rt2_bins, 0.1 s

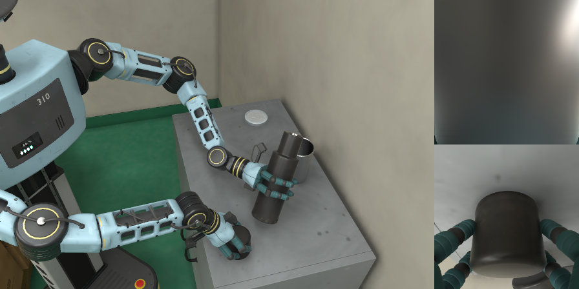R 585 153 43, 35 41 -84, -76 65 0, 59, tips 19 -36 130, 19 39 131, -19 39 131, -19 -37 131. L 655 314 135, 100 -1 -1, 0 -82 57, 32, tips 19 24 128, 19 -24 129, -19 -25 129, -19 24 129. Camera 819 -330 913, -38 62 -69, 85 52 0

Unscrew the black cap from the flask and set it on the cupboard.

0 128 128 128 128 128 128 153 128 120 131 128 141 134 128 141 134 128 116 134 128 129 128 121 127 129 216 128 128 128 128 128 128 128 128 128 128 128 128
